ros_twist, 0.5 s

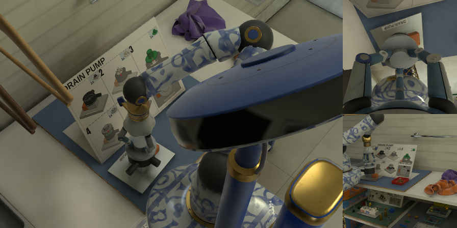R 354 -12 142, 1 -1 -100, -65 -76 0, 39, tips 0 -27 145, 24 14 146, -24 14 146. Base. Camera -219 530 1355, 38 -46 -80, -75 -66 2

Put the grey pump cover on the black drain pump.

twist: {linear: {x: 0.001, y: 0.000, z: -0.014}, angular: {x: 0.00, y: 0.00, z: 0.00}}
gripper: {position: 0.024}
thumb: {thumb_x: 0.000, thumb_y: 0.000, thumb_z: 0.000}
index: {index_x: 0.000, index_y: 0.000, index_z: 0.000}
middle: {middle_x: 0.000, middle_y: 0.000, middle_z: 0.000}
cmd_vel: {linear: {x: 0.000, y: 0.000}, angular: {z: 0.000}}
